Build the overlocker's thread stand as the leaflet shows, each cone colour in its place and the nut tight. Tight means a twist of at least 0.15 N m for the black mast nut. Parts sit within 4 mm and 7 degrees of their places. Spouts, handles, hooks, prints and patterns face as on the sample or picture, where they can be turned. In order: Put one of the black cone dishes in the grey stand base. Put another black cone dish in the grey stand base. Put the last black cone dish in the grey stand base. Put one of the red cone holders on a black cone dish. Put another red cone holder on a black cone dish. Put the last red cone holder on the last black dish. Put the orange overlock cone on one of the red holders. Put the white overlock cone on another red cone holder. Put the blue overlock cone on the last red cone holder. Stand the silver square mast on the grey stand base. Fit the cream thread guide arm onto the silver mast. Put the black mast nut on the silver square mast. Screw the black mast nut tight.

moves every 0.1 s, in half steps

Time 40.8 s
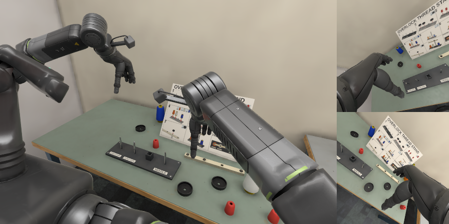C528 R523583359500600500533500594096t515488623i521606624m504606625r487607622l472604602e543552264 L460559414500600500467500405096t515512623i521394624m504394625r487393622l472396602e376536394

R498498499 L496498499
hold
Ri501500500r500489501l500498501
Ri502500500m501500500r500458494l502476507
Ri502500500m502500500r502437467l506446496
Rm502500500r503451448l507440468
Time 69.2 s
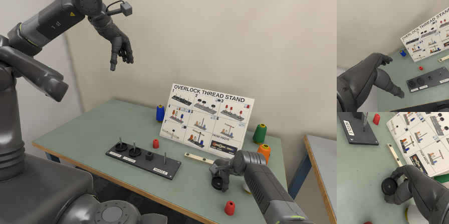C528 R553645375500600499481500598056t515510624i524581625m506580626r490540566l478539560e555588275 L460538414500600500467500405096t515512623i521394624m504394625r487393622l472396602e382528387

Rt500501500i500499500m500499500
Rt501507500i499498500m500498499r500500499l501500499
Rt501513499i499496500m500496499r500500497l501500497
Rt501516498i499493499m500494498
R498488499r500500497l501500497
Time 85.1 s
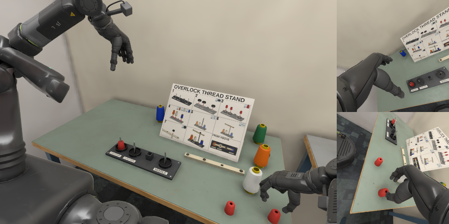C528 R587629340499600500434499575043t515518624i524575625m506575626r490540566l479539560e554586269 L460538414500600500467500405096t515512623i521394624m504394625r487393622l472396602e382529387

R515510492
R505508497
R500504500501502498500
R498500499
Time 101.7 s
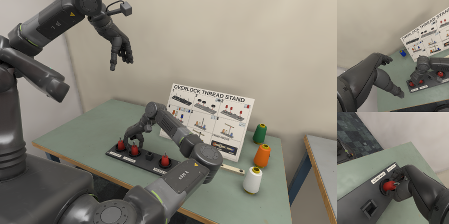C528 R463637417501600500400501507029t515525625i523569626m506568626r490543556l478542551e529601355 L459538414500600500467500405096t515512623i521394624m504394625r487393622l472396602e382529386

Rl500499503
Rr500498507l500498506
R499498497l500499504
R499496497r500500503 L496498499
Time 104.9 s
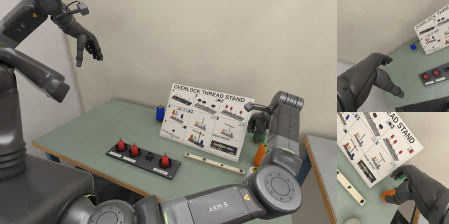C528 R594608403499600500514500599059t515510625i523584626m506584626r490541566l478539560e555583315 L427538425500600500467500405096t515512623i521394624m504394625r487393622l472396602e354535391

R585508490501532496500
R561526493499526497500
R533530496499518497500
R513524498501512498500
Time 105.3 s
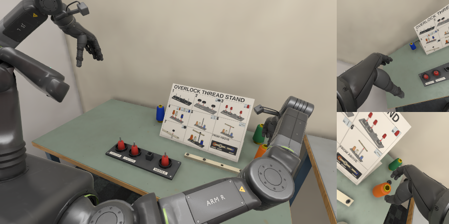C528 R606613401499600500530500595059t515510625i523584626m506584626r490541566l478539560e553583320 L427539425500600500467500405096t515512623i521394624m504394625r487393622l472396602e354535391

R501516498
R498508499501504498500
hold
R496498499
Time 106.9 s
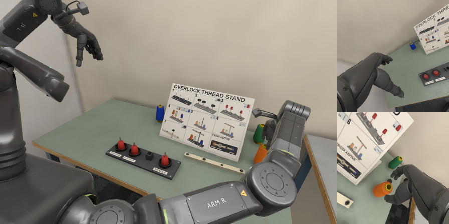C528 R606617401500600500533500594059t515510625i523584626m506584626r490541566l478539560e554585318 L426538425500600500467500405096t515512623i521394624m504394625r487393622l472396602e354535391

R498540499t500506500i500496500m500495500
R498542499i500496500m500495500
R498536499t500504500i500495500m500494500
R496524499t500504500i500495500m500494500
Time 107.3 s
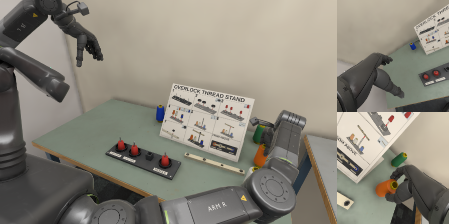C528 R606626402500600500533500594047t515516625i523578626m506577626r490541566l478539560e554589316 L427538425500600500467500405096t515512623i521394624m504394625r487393622l472396602e354535391

R496510499500500500500t500504500i500495500m500494500
Rt500504500i500494500m500494500
Rt500499500i500494500m500499500
Rt500505499i500498499m500497499
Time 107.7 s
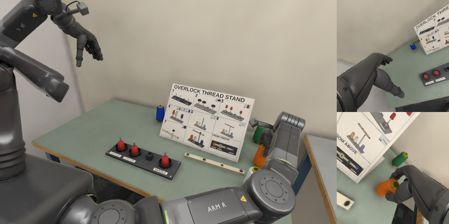C528 R606627402500600500533500594043t515515625i524573626m506573626r490541566l478539560e554589316 L426538425500600500467500405096t515512623i521394624m504394625r487393622l472396602e354535391

Rt501514498i500495499m500494498r500500498l501500498
Rt502522496i499493498m500491497r500500497
Ri499491498r500500497l501500497
R499486497t501521496i499489498m500489497r500500497
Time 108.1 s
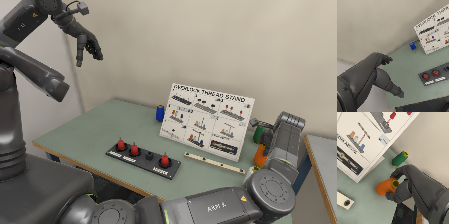C528 R606627402500600500533500594040t515518625i524573625m506573625r490540563l479539557e554589316 L427538425500600500467500405096t515512623i521394624m504394625r487393622l472396602e354535391

R499468497t501521495r500500497l501500498
R490444499500498500500r500500497l500500498
R477424499500494500500t502522495r500500497l500500498
R453420497500492500500t502523495i498489498m499488497l500500498
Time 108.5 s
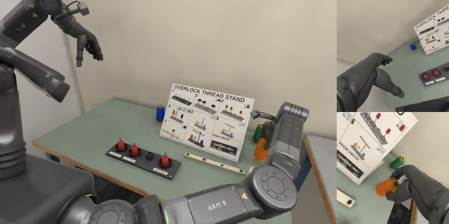C528 R604615401500600500530500595040t515518624i524573626m507573626r490540559l479540554e554586317 L427538425500600500467500405096t515512623i521394624m504394625r487393622l472396602e354535391

R420436495500492500500m499488496r500501497l500501498e509482459
R397456492500490500500l500501498
R385470490500490500500
R383476491500490500500
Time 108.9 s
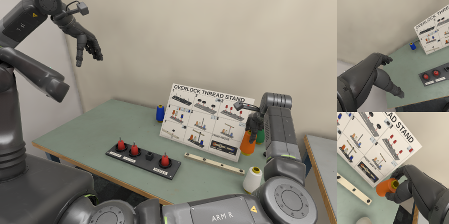C528 R583607400501600500524500597040t515518624i523573626m506572626r490541557l478541552e556584307 L427538425500600500467500405096t515512623i521394624m504394625r487393622l472396602e354535391

R382482493499490502500r500501499l500501499
R380484492499490502500
R382486493499490502500
R380486494499488502500t501523495r499501499e500494494
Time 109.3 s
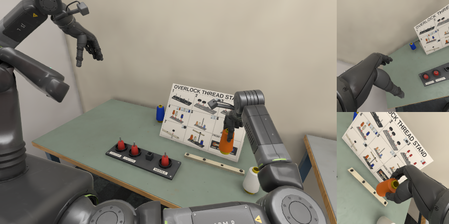C528 R559605398500600500517500598040t515518625i523573626m506572626r490542556l478541551e557584302 L427538425500600500467500405096t515512623i521394624m504394625r487393622l472396602e354535391

R382486499499488502500
R382486501499490502500
R380488505500490500500
R381488509500490500500
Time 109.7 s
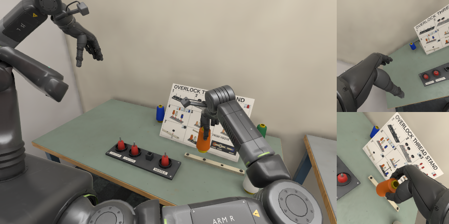C528 R536603399500600500510500599040t515518625i523573626m506572626r490543556l478542551e557583305 L427539425500600500467500405096t515512623i521394624m504394625r487393622l472396602e354535391

R382486512500490500500e493490548
R384486515499490502500e488484555
R387486518499490502500e483482564
R386486521500490500500e476480574
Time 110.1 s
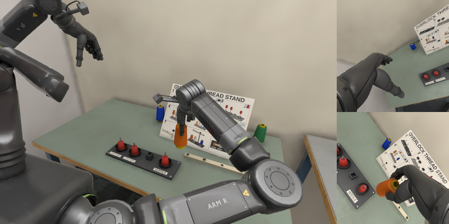C528 R512600402500600500503500600040t515518625i523573626m506572626r490543556l478542551e554580316 L427538425500600500467500405096t515512623i521394624m504394625r487393622l472396602e354535391

R384488525500490500500
R387486530502490501500t500523495
R388486533501490503500
R390486533500490500500
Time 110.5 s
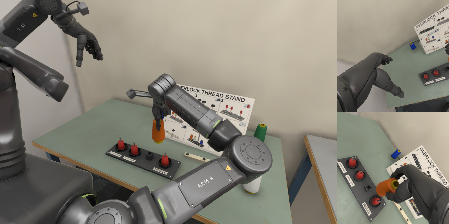C528 R489598409499600500496500600040t515518624i523573626m506572626r490543556l478542551e547577332 L426539425500600500467500405096t515512623i521394624m504394625r487393622l472396602e354535391

R391486536500490500500e444476583
R391490538500490500500e439474577
R391492538502490501500
R390496540502490501500
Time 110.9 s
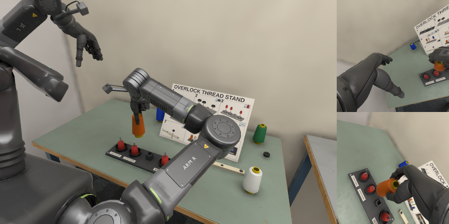C528 R466597417500600500489500599040t514518624i523573626m506572626r490543556l478542551e534572349 L426538425500600500467500405096t515512623i521394624m504394625r487393622l472396602e354535391

R393500538500490500500
R402508535500490500500
R419514528502492501500
R441520521502494501500e457504530
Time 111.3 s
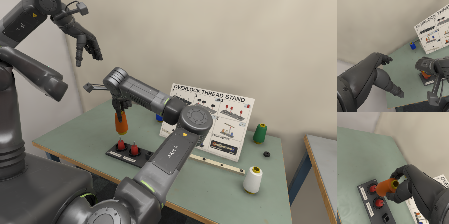C528 R447599424500600499482501598040t515518624i523573626m506572626r490543556l478542551e520572361 L426539426500600500467500405096t515512623i521394624m504394625r487393622l472396602e354535391

R465518510
R484516503502498501500
R496512499
hold
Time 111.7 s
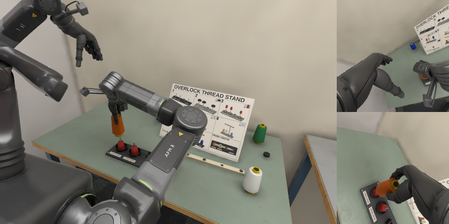C528 R444603425500600500481500598040t514518624i523573626m506572626r490543556l478542551e516573363 L426539425500600500467500405096t515512623i521394624m504394625r487393622l472396602e354535391

R501500498
hold
hold
R501496498
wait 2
R503496497
hold
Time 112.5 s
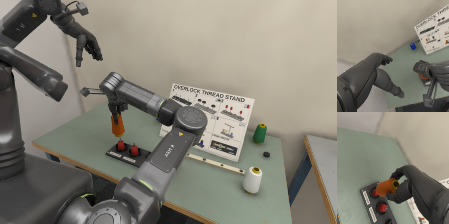C528 R444603425500600500481500598040t514518624i523573626m506572626r490543556l478542551e516573363 L426539426500600500467500405096t515512623i521394624m504394625r487393622l472396602e354535391

R503498497
hold
hold
hold
R503506497
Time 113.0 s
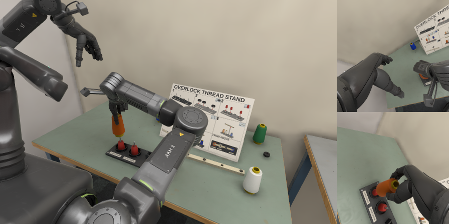C528 R444603425500600500481500598040t514518624i523573626m506572626r490543556l478542551e517573363 L426538426500600500467500405096t515512623i521394624m504394625r487393622l472396602e354535391

R505518497
R505530497
R503538499
R501548498
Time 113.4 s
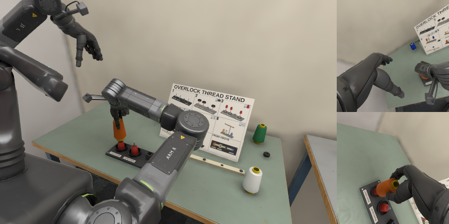C528 R445610425500600500481500598040t514518624i523573626m506572626r490543556l478542551e518576363 L426539426500600500467500405096t515512623i521394624m504394625r487393622l472396602e354535391

R499556497
R499552496
R501544496t500517496i499491498m500492497e504520499
R501530498t500506499i500497499m500497499
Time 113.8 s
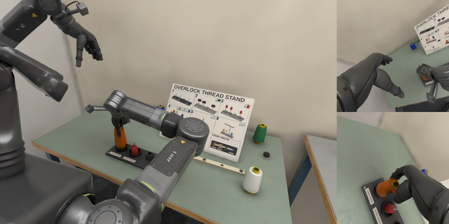C528 R445621425500600500481500598040t514518624i523573625m506572625r490543556l478542551e519582363 L426539426500600500467500405096t515512623i521394624m504394625r487393622l472396602e354535391

R501522498t500499500i500501500m500501500
Ri500502500
R501500498t500499500i500502500m500502500
Rt500498500i500502500m500502500
Rt500495500i500505500m500507500r500499501l500499501
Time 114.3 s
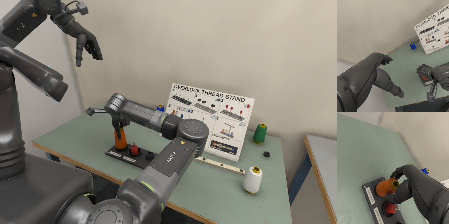C528 R445623425500600500481500598045t514515624i523576625m506575626r490543556l478542551e519584363 L426538425500600500467500405096t515512623i521394624m504394625r487393622l472396602e354535391

Rt501493500i500507500m500508500r501497503
R501498498t501496500i500506500r500498506l501498505
Rl501499504
R501488498t500501500r500500503l501498504
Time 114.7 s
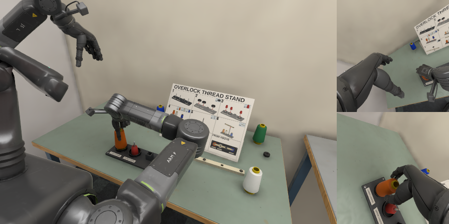C528 R445623425500600500481500598058t515510625i523583625m506583626r490540561l478539555e519584363 L426539426500600500467500405096t515512623i521394624m504394625r487393622l472396602e354535391

R501470498r500500502l501499503
R513454492r500500502
R535448482r500500502
R564456471t500499500i500501500m501501500r500500502l500500501
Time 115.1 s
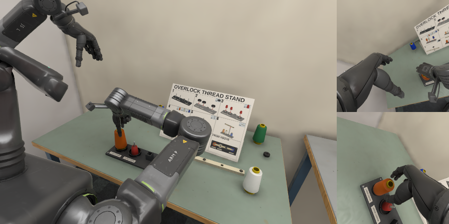C528 R448616424500600500481500598057t515511625i523583625m506583626r490540564l479538558e522580361 L426539426500600500467500405096t515512623i521394624m504394625r487393622l472396602e354535391

R588472462r500500502e569492445
R603488456m500501500l500501501e577502431
R606492453e576510424
R606492453e571512418
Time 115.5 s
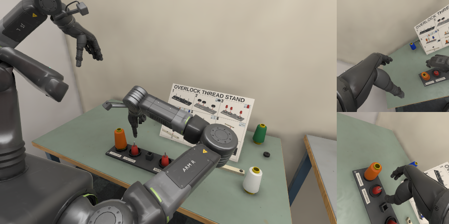C528 R468612416500600501481499598059t515510625i523584625m506584626r490540566l479539559e537580348 L426538425500600500467500405096t515512623i521394624m504394625r487393622l472396602e354535391

R604496452e564510414
R606496453
R606496453
R605498455
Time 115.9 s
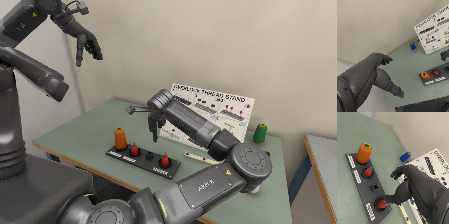C528 R490611406500600501481499598059t515510625i523584625m506584626r490540566l479539559e550583329 L426538425500600500467500405096t515512623i521394624m504394625r487393622l472396602e354535391

R605498455498500499500
R605498455
R605496455e522504406
R603498454e517504409
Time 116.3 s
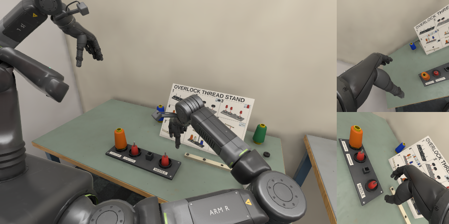C528 R512611397500600500481500598059t515510625i523584625m506584626r490540566l479539559e556585309 L426538425500600500467500405096t515512623i521394624m504394625r487393622l472396602e354535391

R603498454e510504417
R603500454e505506426
R603496454e501500427
R603498454
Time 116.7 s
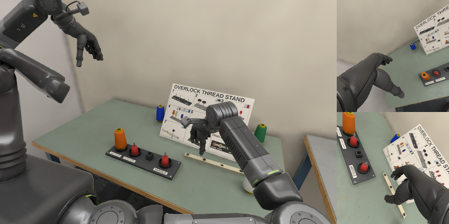C528 R534612388500600500481500598059t515510625i523584625m506584626r490540566l479539559e557586292 L427538425500600500467500405096t515512623i521394624m504394625r487393622l472396602e354535392

R603498456
R603502454
R603502454
R603502454
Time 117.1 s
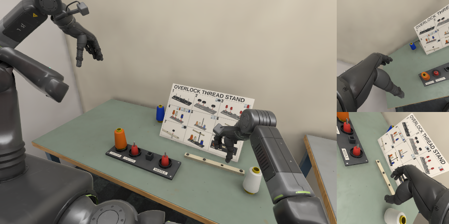C528 R556612379499600500481500598059t515510625i523584625m506584626r490540566l479539559e557586282 L427539425500600500467500405096t515512623i521394624m504394625r487393622l472396602e354535392

R601502455
R593504459
R581506464
R561506474
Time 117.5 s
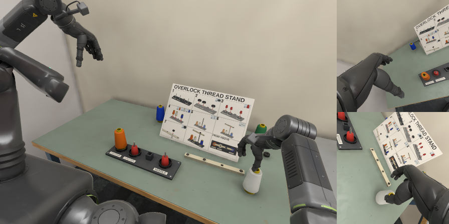C528 R575614371499600500481500598059t515510625i523584625m506584626r490540566l479539559e556586278 L427538425500600500467500405096t515512623i521394624m504394625r487393622l472396602e354535392

R540504481
R521504488
R509504492
R503502497
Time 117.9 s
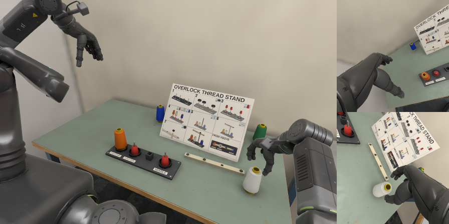C528 R582615368500600500481500598059t515510625i523584625m506584626r490540566l479539559e556587278 L427538425500600500467500405096t515512623i521394624m504394625r487393622l472396602e354535392

hold
hold
hold
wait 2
R494496500
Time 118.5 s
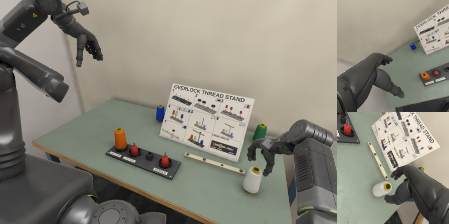C528 R582615368500600500481500598059t515510625i523584625m506584626r490540566l479539559e556587278 L427538425500600500467500405096t515512623i521394624m504394625r487393622l472396602e354535392

hold
hold
hold
R498512499
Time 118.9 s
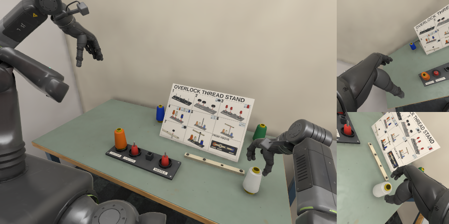C528 R581615368500600500481500598059t515510625i523584625m506584626r490540566l479539559e556587278 L427538425500600500467500405096t515512623i521394624m504394625r487393622l472396602e354535392

R498528499t500503500i500497500m500497500
R498540499t500505500i500495500m500495500
R498542499m500495500
R496536499t500504500i500495500m500495500
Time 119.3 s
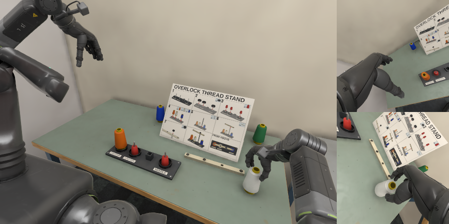C528 R581624368500600499481500598050t515514625i523579625m506579626r490540566l479539559e556587277 L427538425500600500467500405096t515512623i521394624m504394625r487393622l472396602e354535392

R496526499t500504500i500495500m500495500
R498512499t500504500i500495500m500494500
Rt500504500i500495500m500494500
Rt500499500i500499500m500494500
Rt500507499i500497500m500497499
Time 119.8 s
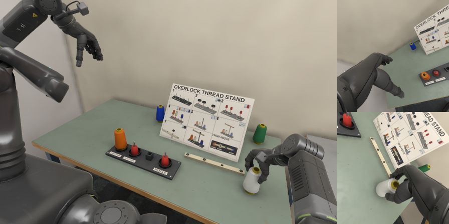C528 R581627368500600500481500598043t515516625i524574626m506572626r490540566l479539559e556588276 L426538425500600500467500405096t515512623i521394624m504394625r487393622l472396602e354535392

Rt501517497i499493499m500495498r500500497l500500498
Rt502524495i499490498m500492497
Rr500500497l501500497
R493490502t502523495i499487497m500488496r500500497
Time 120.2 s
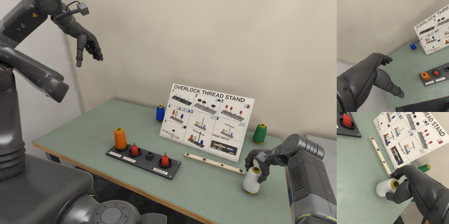C528 R581627368500600500481500598040t515519624i524573626m506573626r490540563l479539556e556588276 L427538425500600500467500405096t515512623i521394624m504394625r487393622l472396602e354535392

R485478508l501501498
R468470521r500500497l500500498
R448472538
R426476554m500489497r500501497l500500498
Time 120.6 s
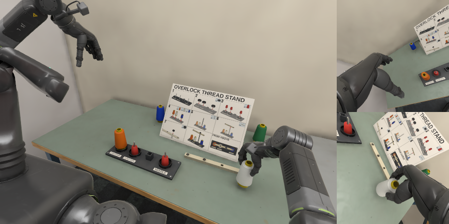C528 R574622374500600499481501598039t515518624i524573625m506572625r490540559l479539554e556588278 L427538425500600500467500405096t515512623i521394624m504394625r487393622l472396602e354535392

R414476562e507496536
R405474566
R403472565r500501498l500501498
R402476562
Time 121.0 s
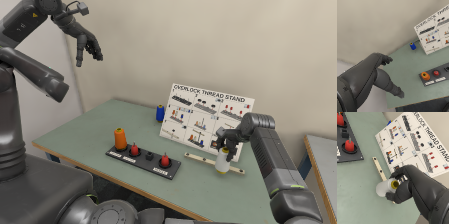C528 R555618387500600499481501598039t515518624i524573625m507572626r490541557l478540552e557587287 L426538425500600500467500405096t515512623i521394624m504394625r487393622l472396602e354535392

R402474562502500501500
R401474558r499502499l500501499
R395474556
R395476552e493488573
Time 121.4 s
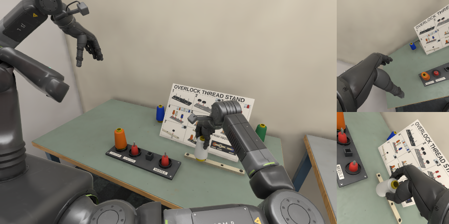C528 R534613399500600500481500598039t515518624i524573625m507572626r490543556l478542551e557587301 L427538425500600500467500405096t515512623i521394624m504394625r487393622l472396602e354535391

R393474549e489486578
R395474545e485486579
R392476540e481486578
R388474535e474480578
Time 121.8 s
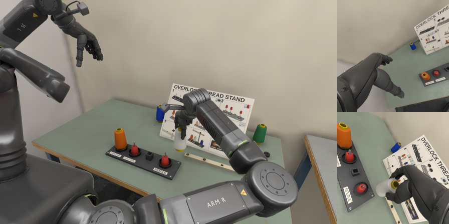C528 R513609409500600500481500598039t515518624i524573625m507572626r490543556l478542551e554584317 L427538425500600500467500405096t515512623i521394624m504394625r487393622l472396602e354535391

R386474528e470478579
R383476523e466480577
R384478519e459478579
R383476516e454474577
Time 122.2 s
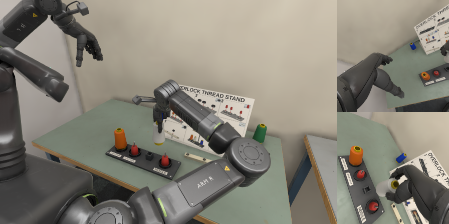C528 R489604414500600500481500598039t515518624i524573625m507572626r490543556l478542551e547579333 L426538425500600500467500405096t515512623i521394624m504394625r487393622l472396602e354535391

R384478513e451472572
R391484511
R406490509
R428494508
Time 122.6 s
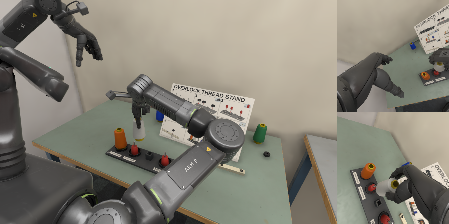C528 R468602416500600500481500598039t515518624i524573625m507572626r490543556l478542551e537574347 L426539426500600500467500405096t515512623i521394624m504394625r487393622l472396602e354535391

R453498503
R472502501
R487504500
R496504499
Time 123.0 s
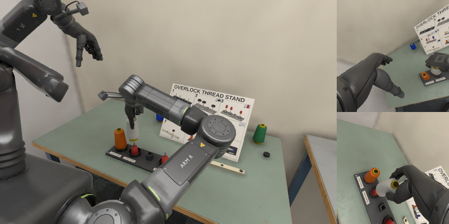C528 R463603417500600500481500598039t515518624i524573625m507572626r490543556l478542551e533573351 L426538425500600500467500405096t515512623i521394624m504394625r487393622l472396602e354535391

hold
hold
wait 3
R501498496
hold
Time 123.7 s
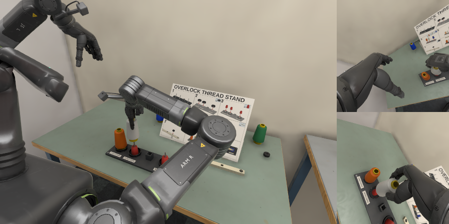C528 R463603417500600500481500598039t515518624i524573625m507572626r490543556l478542551e533574351 L426538425500600500467500405096t515512623i521394624m504394625r487393622l472396602e354535391

R501498496
hold
Rt503523495
hold
R501504498
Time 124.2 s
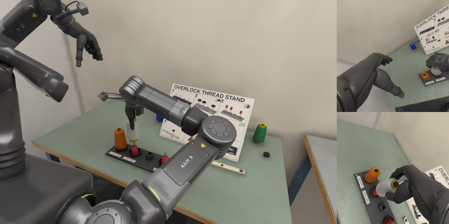C528 R463603416500600500481500598039t516518624i524573625m507572625r490543556l478542551e533574351 L426538425500600500467500405096t515512623i521394624m504394625r487393622l472396602e354535391

R501512498
R503524499
R502532501
R501544498
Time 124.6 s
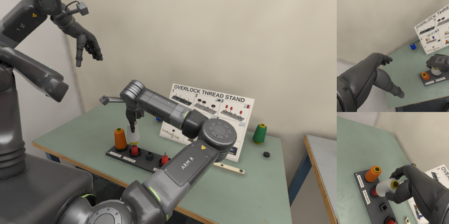C528 R463608417500600500481500598039t516518624i524573625m507572625r490543556l478542551e534577351 L426538425500600500467500405096t515512623i521394624m504394625r487393622l472396602e354535391

R499554497
R499554497e505526497
R501548498e503520499
R501534498t501512498i499494499m500495498
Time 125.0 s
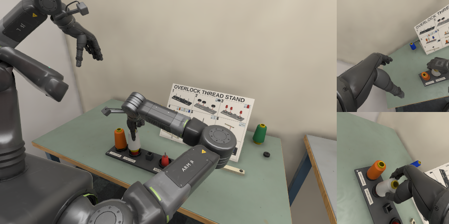C528 R463619417500600500481500598039t516518624i524573625m507572625r490543556l478542551e535582350 L426538425500600500467500405096t515512623i521394624m504394625r487393622l472396602e354535391

R499528497t499500500i500499500m500499500
R498514499t500499500i500501500m500501500
Rt500499500i500502500m500502500
R501498498t500499500i500502500m500502500
